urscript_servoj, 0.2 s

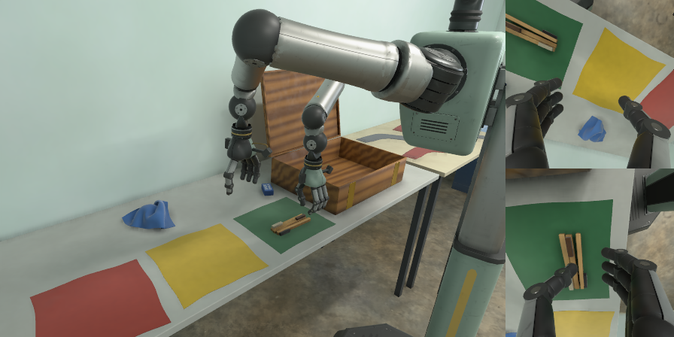R joints 84 -1 -115 96 -65 -9 21, 384 59 92, 0 1 -100, -97 24 0, 37, tips 0 -28 145, 23 26 147, 0 26 147, -23 26 147. L joints 111 45 -127 107 -66 6 63, 513 285 227, 2 2 -100, -8 100 2, 86, tips 0 55 145, 23 -50 147, 0 -50 147, -23 -50 147. Torso joints 840. Base. Camera -56 1012 684, 53 -74 -41, -81 -59 2
servoj([1.4578, -0.0260, -2.0134, 1.6817, -1.1357, -0.1617, 0.3731]) # right
rq_move(181) # right
set_thumb([0.000, -0.028, 0.145]) # right
set_index([0.023, 0.026, 0.147]) # right
set_middle([0.000, 0.026, 0.147]) # right
set_ring([-0.023, 0.026, 0.147]) # right
servoj([1.9353, 0.7859, -2.2107, 1.8603, -1.1534, 0.1102, 1.1005]) # left
rq_move(80) # left
set_thumb([0.000, 0.055, 0.145]) # left
set_index([0.023, -0.050, 0.147]) # left
set_middle([0.000, -0.050, 0.147]) # left
set_ring([-0.023, -0.050, 0.147]) # left
set_torso([0.840])
set_base([0.000, 0.000, 0.0000])

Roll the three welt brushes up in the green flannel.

servoj([1.4550, -0.0242, -2.0154, 1.6878, -1.1349, -0.1669, 0.3770]) # right
rq_move(184) # right
set_ring([-0.023, 0.027, 0.147]) # right
servoj([1.9137, 0.7802, -2.2136, 1.8696, -1.1317, 0.1045, 0.9667]) # left
rq_move(106) # left
set_thumb([0.000, 0.046, 0.145]) # left
set_index([0.023, -0.045, 0.147]) # left
set_middle([0.000, -0.045, 0.147]) # left
set_ring([-0.023, -0.045, 0.147]) # left
